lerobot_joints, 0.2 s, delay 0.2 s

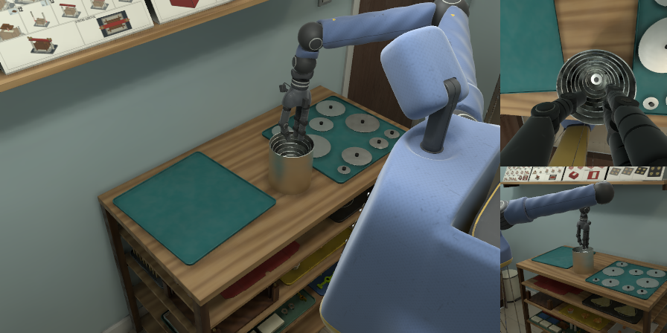R joints 119 67 -120 119 -73 12 -113, 642 -404 1066, 4 17 -98, -27 -95 -18, 31, tips 0 -7 181, 15 47 192, -15 46 192. Torso joints 766. Base. Camera -160 812 2081, 49 -61 -63, -78 -62 -1
{"j1.pos": 118.9, "j2.pos": 66.8, "j3.pos": -120.0, "j4.pos": 118.7, "j5.pos": -72.5, "j6.pos": 12.2, "j7.pos": -112.8, "grip.pos": 20, "thumb_x.pos": 0.0, "thumb_y.pos": -6.6, "thumb_z.pos": 181.1, "index_x.pos": 15.2, "index_y.pos": 47.3, "index_z.pos": 191.5, "middle_x.pos": -15.2, "middle_y.pos": 45.7, "middle_z.pos": 191.6, "t1.pos": 765.6, "forward.pos": 0.0, "left.pos": 0.0, "turn_left.pos": 0.0}

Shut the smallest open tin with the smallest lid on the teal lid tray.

{"j1.pos": 118.9, "j2.pos": 66.8, "j3.pos": -120.0, "j4.pos": 118.7, "j5.pos": -72.5, "j6.pos": 12.2, "j7.pos": -112.8, "grip.pos": 100, "thumb_x.pos": 0.0, "thumb_y.pos": -94.3, "thumb_z.pos": 174.2, "index_x.pos": 15.2, "index_y.pos": 93.2, "index_z.pos": 178.7, "middle_x.pos": -15.2, "middle_y.pos": 94.3, "middle_z.pos": 177.9, "t1.pos": 765.6, "forward.pos": 0.0, "left.pos": 0.0, "turn_left.pos": 0.0}
